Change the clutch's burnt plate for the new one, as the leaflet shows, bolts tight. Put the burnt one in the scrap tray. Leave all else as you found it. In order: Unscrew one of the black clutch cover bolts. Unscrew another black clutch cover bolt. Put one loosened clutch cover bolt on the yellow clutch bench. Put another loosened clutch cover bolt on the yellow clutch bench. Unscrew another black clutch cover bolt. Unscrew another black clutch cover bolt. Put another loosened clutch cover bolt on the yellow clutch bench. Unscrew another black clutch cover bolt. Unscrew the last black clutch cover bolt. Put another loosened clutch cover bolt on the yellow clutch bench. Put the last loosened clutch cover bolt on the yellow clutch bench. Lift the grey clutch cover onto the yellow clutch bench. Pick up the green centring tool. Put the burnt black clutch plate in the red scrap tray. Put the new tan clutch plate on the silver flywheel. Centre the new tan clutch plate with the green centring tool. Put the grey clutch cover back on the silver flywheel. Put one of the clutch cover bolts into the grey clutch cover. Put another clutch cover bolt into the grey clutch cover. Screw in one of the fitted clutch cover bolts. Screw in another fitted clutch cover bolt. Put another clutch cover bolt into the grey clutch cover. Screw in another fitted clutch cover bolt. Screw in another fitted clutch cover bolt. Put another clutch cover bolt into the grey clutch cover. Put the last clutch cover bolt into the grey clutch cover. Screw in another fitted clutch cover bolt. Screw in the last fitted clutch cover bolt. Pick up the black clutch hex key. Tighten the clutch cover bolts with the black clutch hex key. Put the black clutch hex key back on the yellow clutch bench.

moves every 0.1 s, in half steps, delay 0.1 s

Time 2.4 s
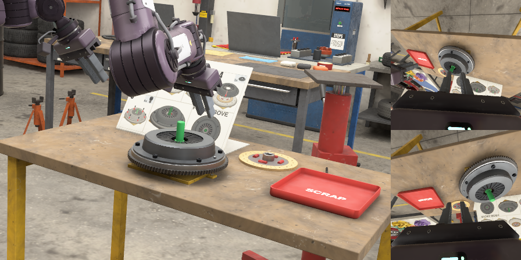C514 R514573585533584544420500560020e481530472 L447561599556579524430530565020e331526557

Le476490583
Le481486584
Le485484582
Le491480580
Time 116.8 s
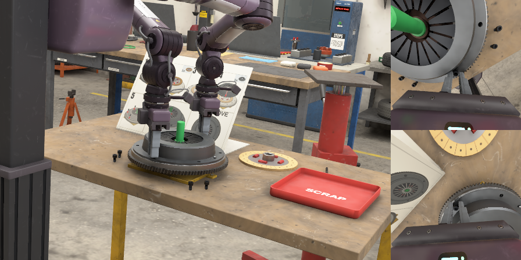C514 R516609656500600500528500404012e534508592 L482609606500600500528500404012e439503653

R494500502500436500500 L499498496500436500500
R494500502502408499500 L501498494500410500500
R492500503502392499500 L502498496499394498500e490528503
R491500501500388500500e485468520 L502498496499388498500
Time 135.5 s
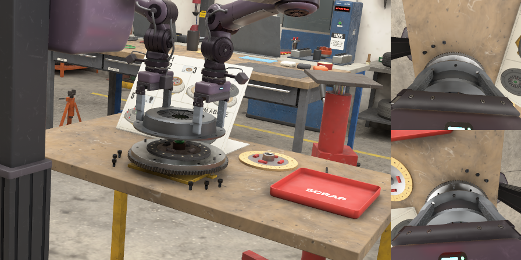C514 R516587619499600499445499416110e553495560 L477587645500600499555501584110e413492672

R395444569e468436586 L461444525e434440517
R381464581e456458597 L448466537e413470520
R375478583e449486595 L443478540
R377482582 L444482539
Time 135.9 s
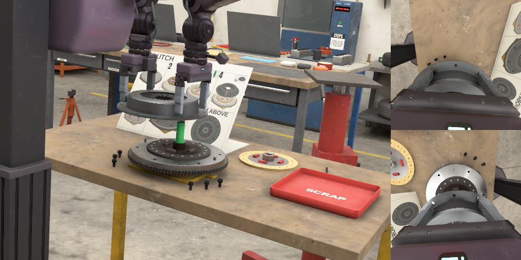C514 R499581631500600498446498416110e544486580 L460582657500600499554501584110e395483676

R382486579 L449484536
R382492576 L451492535
R382500576 L451500535
R382514576 L451512535
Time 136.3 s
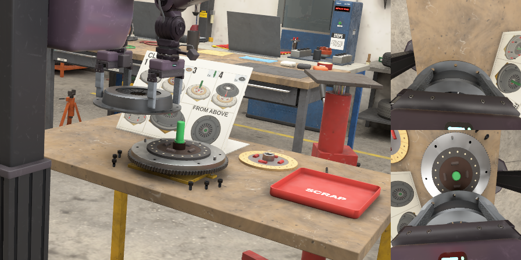C514 R481584645500600498446498416110e530489597 L442584670500600499554500584110e374484676

R384524575 L453524533
R385528574 L454530532
R389530571 L459532532
R396538564 L467540526
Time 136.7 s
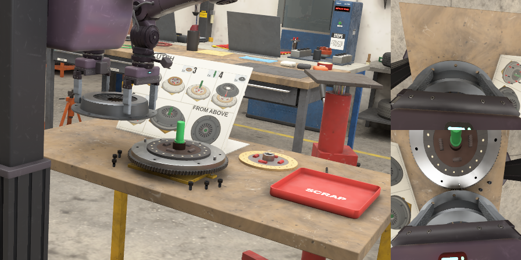C514 R466592656500600498447498415110e517495607 L426592681501600499553500585110e362488674

R406550557 L475550517
R425562543 L497562502
R448568530 L519568489
R461554520 L533554481
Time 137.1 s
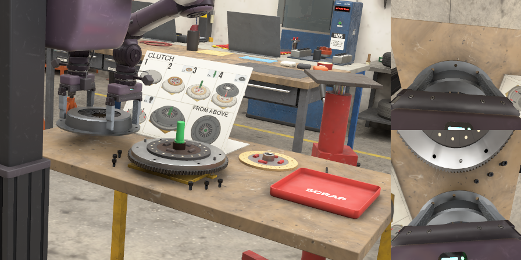C514 R455608663500600498447499415110e500505613 L415609688501600499553500585110e357494672

R465534517 L538534478
R464516515 L537518476e508524501
R463506514e482510503 L534508476e506522501
R463500517 L535504477
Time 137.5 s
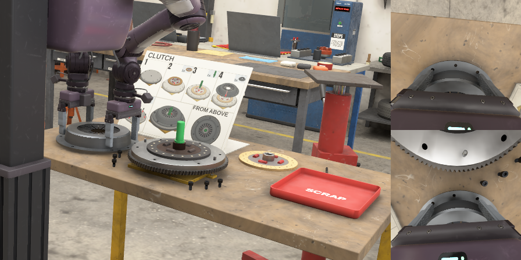C514 R455619664499600499447499415110e495513612 L415619688500600500553500585110e360500673

R464498518 L537500479
R464498515 L535500477
hold
hold
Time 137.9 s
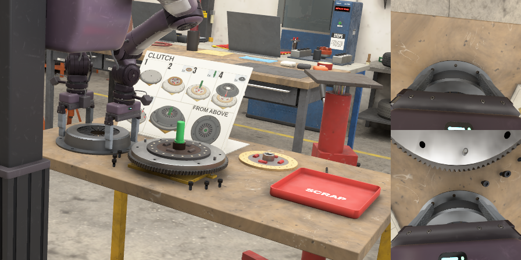C514 R455620664500600500447500415110e493513613 L415620688501600500553499585110e361502673

R473498510506504508500 L525500483494504492500
R482498503503504505500 L516500488497504495500
R493498497501504502500 L507500495499504498500
R501496492502504499500 L497500500500504500500
R505492489 L492494503
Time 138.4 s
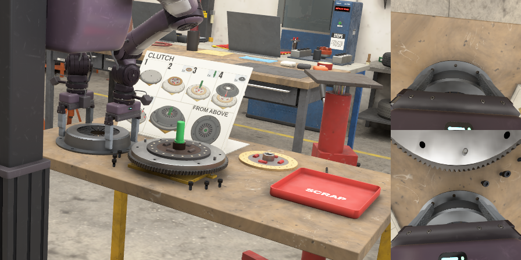C514 R455620664500600500447500415110e494513613 L415620689501600500554499584110e361502672

R507484490 L491484501
R507472493 L496470498
R504458495500498500460 L499458498500500500460
R502434496500494500460 L500434497500504500460
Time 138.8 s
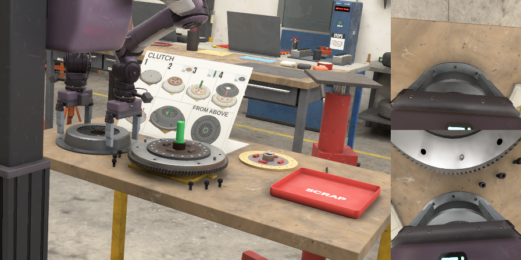C514 R456617662500600500446501416110e497511612 L414617690501600500554499584110e358500672

R502410496498490501460 L500410497500512500460
R504400492498480501500e524434503 L503398493498520501500e479458495
R511402485500470500460 L510400486498528501460e488458494
R528412470500466500464 L528412470501534502460
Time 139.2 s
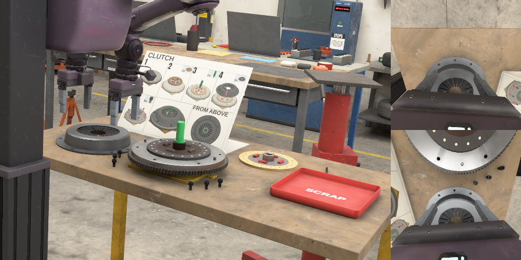C514 R457597662500600500457500410079e505496612 L415597689501600500564499577074e351491669

R544430454500464500500e553426477 L544430454501536502470
R558458440500462500500e555440471 L556456441498538501500
R565478432497460500500e566462461 L565478432500540500500
R566492431498458501500e565476457 L568492430500540500500
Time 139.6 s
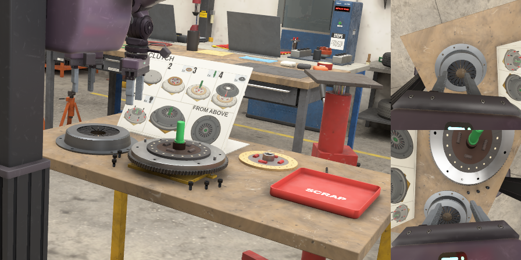C514 R465584653500600501480501402062e516485607 L423584680501600500581499559040e355487671

R568498433500458500500 L566496431500542500500
R566500431500458500500 L566498431500542500500
R565500429499458498500e560492443 L564498431500542500500
R565498432499458498500 L564498431500542500500
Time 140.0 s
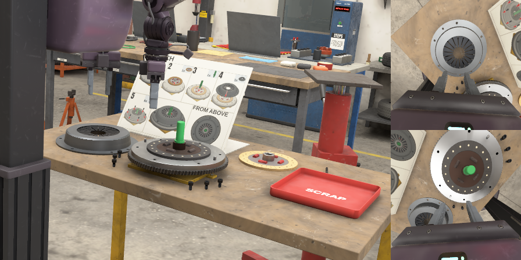C514 R482583636500600500517501401050e534480592 L439583663500600500596500527040e375486676

R566498431500458500500 L566498431500542500500e591496507
R566500431500458500500 L566498431500542500500e596494501
R566500431500458500500 L566498431500542500500e594498495
R566498431500458500500 L566498431500540500500e592502489
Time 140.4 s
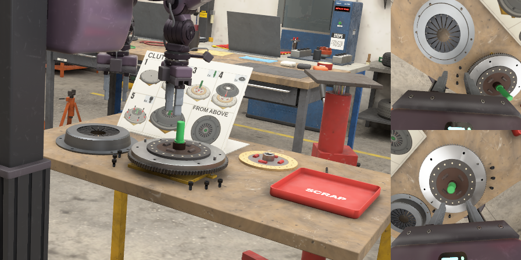C514 R494583623500600500544500410050e543477580 L452583650500600500600500498040e390485677

R565498429499460498500e542506407 L567498428500538500500e595502482
R566498431499462498500e541528395 L567498428499538498500e593502476
R568500430499464498500e534532388 L567500428499536498500e590502468
R566500431500466500500e522534382 L565498429502532499500
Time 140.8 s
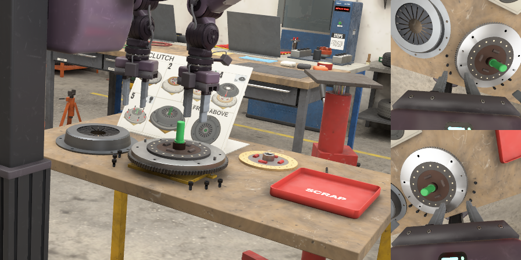C514 R511583605500600501572500431050e553480551 L469583632500600500593500464040e416485670

R562500435500470500500 L562498435502528499500
R545500449499480498500 L546498450499518498500
R527498469499488498500 L525498470499510498500e534492476
R511498488 L507498490499506498500e518488485
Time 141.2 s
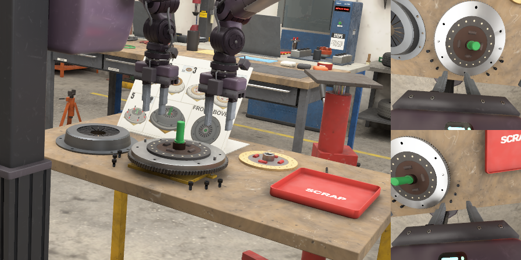C514 R523583592500600501584501445050e554485532 L481583619500600500586500448040e429485662

hold
L497500500
hold
hold
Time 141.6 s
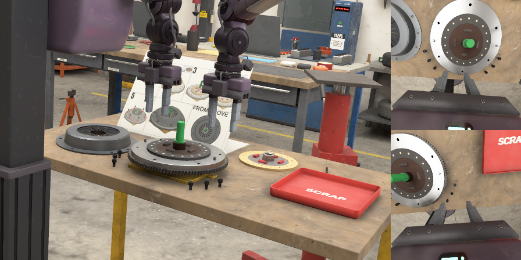C514 R524583592500600500585500447050e554485531 L482583618500600500585499447040e430484662

L499498498
R499496498
L498498501
R497498500
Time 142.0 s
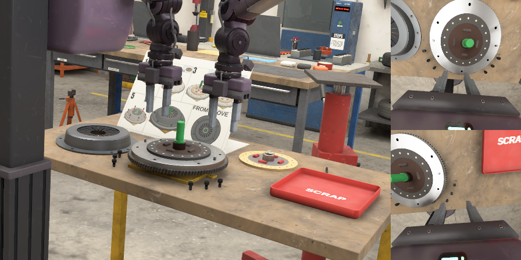C514 R525583591500600500585500447050e554485531 L482583618501600500585499447040e430484662

hold
hold
B503499500
B512496499
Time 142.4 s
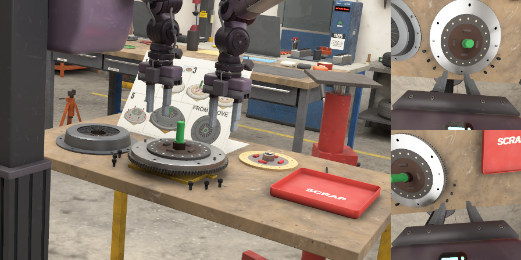C514 R525583591500600500585500447050e554485531 L482583618501600500585499447040e430484662

B524492499
B533489498
B536488498
B533490498
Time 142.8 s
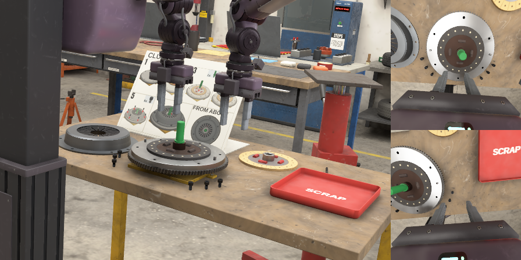C514 R534583598500600500584500446050e561485536 L492583625501600500584499446040e438484668

B524493499
L486494490502500499500 B511496499
hold
L491494491
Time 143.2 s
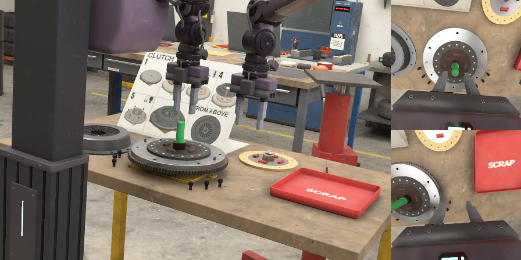C514 R541583604500600500584500446050e570485542 L499583631500600500584500446040e447484675

hold
hold
hold
hold
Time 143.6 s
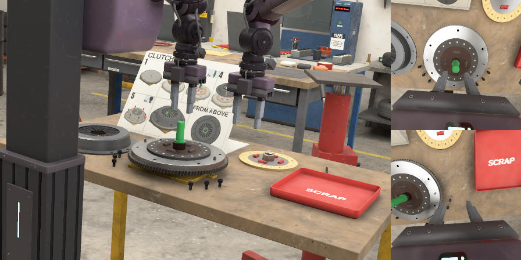C514 R541583603500600500584500446050e570485542 L499583631500600500584500446040e447484674

hold
hold
hold
L497514500
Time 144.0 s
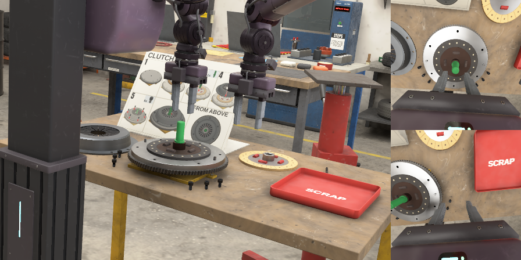C514 R541583603500600500584500446050e570485542 L499583631500600500584500446040e447484674

L497534500
L496550498
L496558498
L494548499
